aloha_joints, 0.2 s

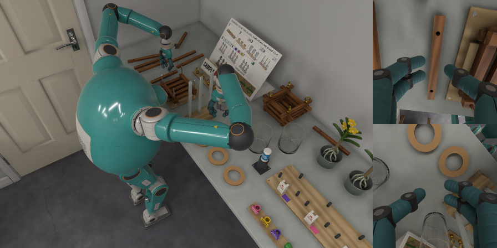R joints 100 83 -70 127 109 -91 -68, 351 -234 204, -1 -1 -100, -70 71 0, 25, tips 0 -22 146, 12 21 147, -12 20 146. L joints 80 86 -76 120 -88 76 -33, 385 312 70, -1 0 -100, 9 -100 0, 26, tips 0 22 146, 12 -21 147, -12 -21 147. Torso joints 475. Base. Camera -240 -866 1178, 34 53 -78, 84 -54 1
[1.391, 1.505, -1.324, 2.101, -1.536, 1.334, -0.569, 0.20, 0.000, 0.022, 0.146, 0.012, -0.021, 0.147, -0.012, -0.021, 0.147, 1.741, 1.446, -1.227, 2.215, 1.902, -1.584, -1.181, 0.20, 0.000, -0.022, 0.146, 0.012, 0.021, 0.147, -0.012, 0.020, 0.146, 0.475, 0.000, 0.000, 0.000]

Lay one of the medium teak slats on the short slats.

[1.358, 1.479, -1.338, 2.077, -1.582, 1.300, -0.612, 0.20, 0.000, 0.021, 0.145, 0.012, -0.021, 0.146, -0.012, -0.021, 0.147, 1.741, 1.446, -1.227, 2.216, 1.903, -1.583, -1.181, 0.20, 0.000, -0.021, 0.146, 0.012, 0.021, 0.147, -0.012, 0.021, 0.146, 0.475, 0.000, 0.000, 0.000]
